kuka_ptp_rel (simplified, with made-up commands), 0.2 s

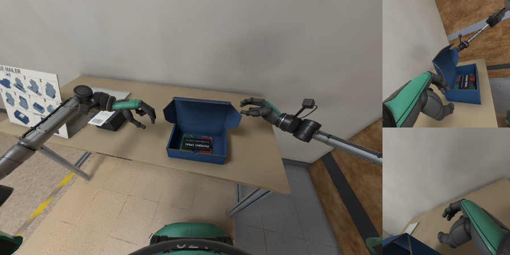R joints 44 72 -61 98 17 18 134, 558 -221 967, 22 96 -20, 98 -22 3, 36, tips 15 22 125, 24 73 126, 6 73 126, -10 41 66, -22 40 59. L joints 42 51 -33 86 117 -72 -51, 492 182 939, -16 -48 -86, -39 83 -39, 29, tips 15 -25 124, 24 -69 125, 6 -69 125, -10 -40 66, -21 -39 59. Torso joints 263. Base. Head 0 42. Camera 129 1 1315, 67 1 -74, 1 -100 0

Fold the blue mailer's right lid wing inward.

R: PTP_REL {A1 -5.40, A2 0.37, A3 5.34, A4 2.21, A5 4.82, A6 -2.99, A7 -5.55}
R: GRIP(42.9)
R: SET_thumb({thumb_x 0.0, thumb_y -1.3, thumb_z 0.0})
R: SET_index({index_x 0.0, index_y 1.9, index_z 0.0})
R: SET_middle({middle_x 0.0, middle_y 2.4, middle_z 0.0})
L: PTP_REL {A1 -1.23, A2 1.50, A3 -0.27, A4 5.01, A5 -2.65, A6 0.38, A7 -3.55}
L: GRIP(30.8)
L: SET_thumb({thumb_x 0.0, thumb_y 1.0, thumb_z 0.0})
L: SET_middle({middle_x 0.0, middle_y -0.9, middle_z 0.0})
